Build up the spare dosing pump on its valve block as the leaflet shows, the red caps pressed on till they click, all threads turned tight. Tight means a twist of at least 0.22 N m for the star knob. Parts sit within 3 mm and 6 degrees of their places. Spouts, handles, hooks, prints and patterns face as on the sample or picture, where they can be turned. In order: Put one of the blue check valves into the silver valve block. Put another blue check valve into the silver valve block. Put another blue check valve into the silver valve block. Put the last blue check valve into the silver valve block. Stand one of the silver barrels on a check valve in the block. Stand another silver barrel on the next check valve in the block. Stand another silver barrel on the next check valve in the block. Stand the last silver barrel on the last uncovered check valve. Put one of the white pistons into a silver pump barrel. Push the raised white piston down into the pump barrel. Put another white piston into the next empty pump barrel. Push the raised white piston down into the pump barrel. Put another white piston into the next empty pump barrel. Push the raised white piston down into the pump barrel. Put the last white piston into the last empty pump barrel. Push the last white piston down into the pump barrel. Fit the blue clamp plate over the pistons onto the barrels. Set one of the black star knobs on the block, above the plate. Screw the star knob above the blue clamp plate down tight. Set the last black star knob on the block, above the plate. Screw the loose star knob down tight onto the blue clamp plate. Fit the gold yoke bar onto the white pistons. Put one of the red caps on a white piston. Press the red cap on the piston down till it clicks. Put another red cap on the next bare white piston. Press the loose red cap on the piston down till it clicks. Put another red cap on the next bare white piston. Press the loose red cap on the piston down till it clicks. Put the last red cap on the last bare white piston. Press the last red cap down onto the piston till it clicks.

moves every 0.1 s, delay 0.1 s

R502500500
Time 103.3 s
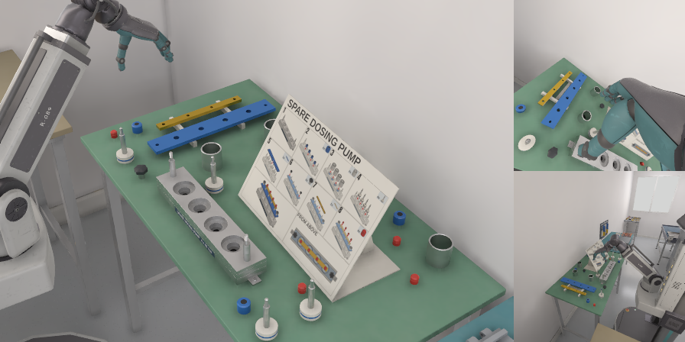C539 R432721636500600499587501550093t515490622i521603619m504605623r487605619l472601598e399686603

R502498500
R501493499e500493500
R501486499e500486500
R502480500e500480500
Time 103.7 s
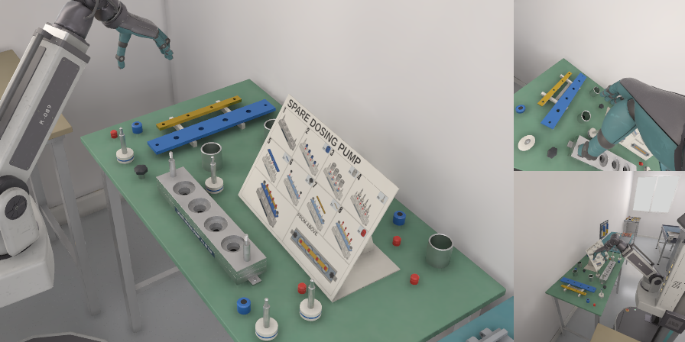C539 R432718636500600499587500550093t515490622i521603619m504605623r487605619l472601598e399685603

R502476500e501476501
R502473499e501474500
R502475499e500475500
R502478500e500477500
